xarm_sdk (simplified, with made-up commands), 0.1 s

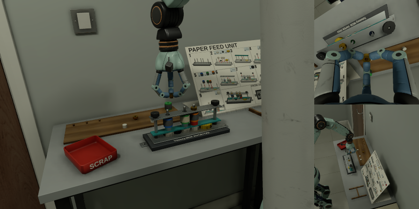R 437 94 134, 0 -1 -100, 81 58 -1, 16, tips 0 -17 132, 14 7 131, -13 8 132. Base. Camera -199 371 357, 89 -31 -34, -36 -93 -7
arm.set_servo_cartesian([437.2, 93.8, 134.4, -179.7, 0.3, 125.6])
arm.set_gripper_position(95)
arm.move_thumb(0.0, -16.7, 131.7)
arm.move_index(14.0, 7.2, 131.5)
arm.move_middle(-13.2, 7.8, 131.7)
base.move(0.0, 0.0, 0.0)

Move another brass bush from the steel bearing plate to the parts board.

arm.set_servo_cartesian([475.3, 124.5, 116.4, -179.7, 0.3, 118.1])
arm.set_gripper_position(6)
arm.move_thumb(0.0, -13.1, 129.9)
arm.move_index(8.3, 4.2, 128.0)
arm.move_middle(-7.3, 4.1, 128.1)
base.move(-0.1, 0.1, 0.0)
